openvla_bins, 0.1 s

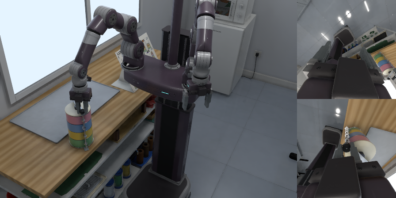R -322 57 1518, -3 83 56, -100 -8 6, 25. L 208 28 1372, -4 83 56, -97 10 -22, 94. Base. Camera 1174, 4 -83 -56

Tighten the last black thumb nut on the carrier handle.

128 128 128 126 164 153 57 128 128 128 128 128 128 255 128 128 128
